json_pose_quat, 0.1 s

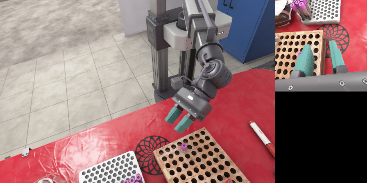R 582 -384 121, 24 -81 -54, -97 -22 -10, 32. Camera 817 -530 561, -67 14 -72, 34 93 -13
{"arm": {"position": [0.582, -0.384, 0.121], "rotation": [0.263, 0.671, -0.565, 0.401], "gripper": 0.032}}

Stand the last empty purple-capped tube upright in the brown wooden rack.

{"arm": {"position": [0.549, -0.384, 0.101], "rotation": [0.218, 0.654, -0.631, 0.357]}}
